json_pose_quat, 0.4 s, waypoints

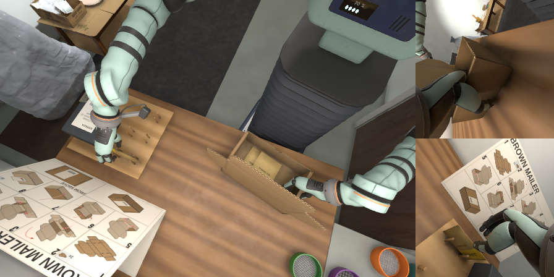R 650 -383 118, 4 -16 -99, 97 23 0, 22, tips 13 22 104, 18 56 105, 3 56 105. L 455 104 15, 38 0 -93, 0 100 0, 6, tips 12 -30 103, 17 -47 103, 3 -50 104. Base. Camera 633 -72 662, -27 -20 -94, -56 83 -2
{"right": {"position": [0.650, -0.383, 0.118], "rotation": [0.064, 0.619, 0.781, -0.050], "gripper": 0.022, "thumb": [0.013, 0.022, 0.104], "index": [0.018, 0.056, 0.105], "middle": [0.003, 0.056, 0.105]}, "left": {"position": [0.455, 0.104, 0.015], "rotation": [0.193, -0.002, 0.981, -0.002], "gripper": 0.006, "thumb": [0.012, -0.030, 0.103], "index": [0.017, -0.047, 0.103], "middle": [0.003, -0.050, 0.104]}, "base": [0.000, 0.000, 0.000]}

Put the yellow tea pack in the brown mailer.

{"right": {"position": [0.651, -0.394, 0.108], "rotation": [0.066, 0.635, 0.768, -0.057], "gripper": 0.021}, "left": {"position": [0.456, 0.105, 0.007], "rotation": [0.192, -0.001, 0.981, 0.002], "gripper": 0.000, "thumb": [0.014, -0.038, 0.101], "index": [0.017, -0.045, 0.103]}, "base": [0.000, 0.001, 0.000]}
